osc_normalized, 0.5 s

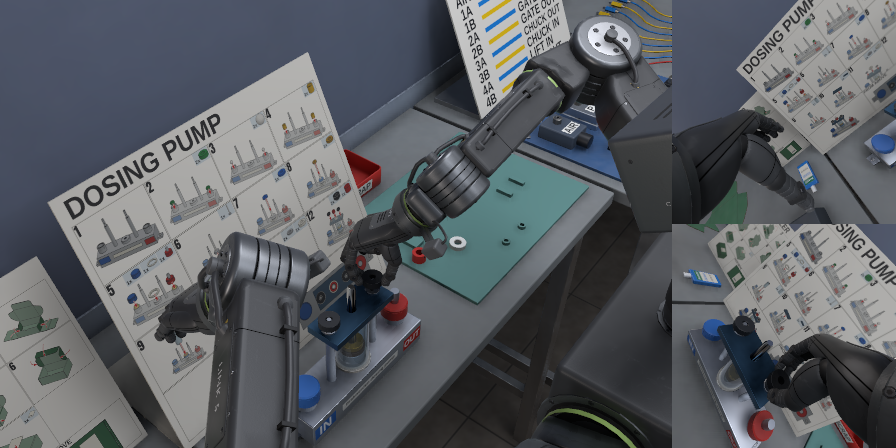R 449 -5 179, 0 0 -100, 90 43 0, 23, tips 13 21 105, 20 56 105, 6 57 105, -8 34 51, -18 33 46. L 438 278 302, 0 0 -100, -100 0 0, 81, tips 13 10 103, 18 -89 104, 3 -90 105, -11 -90 102, -24 -88 86. Base. Camera -7 587 934, 50 -56 -66, -76 -65 -2

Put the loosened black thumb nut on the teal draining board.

[-0.001, -0.215, 0.099, 0.000, 0.000, 0.000, 0.80, 0.000, 0.000, 0.000, 0.000, 0.000, 0.000, 0.000, 0.000, 0.000, 0.001, 0.002, -0.017, -0.001, 0.006, -0.013, 0.000, 0.000, 0.000, 0.000, 0.000, 0.000, -1.00, 0.000, 0.000, 0.000, 0.000, 0.000, 0.000, 0.000, 0.000, 0.000, 0.000, 0.000, 0.000, 0.000, 0.000, 0.000, 0.000, 0.000, 0.000]
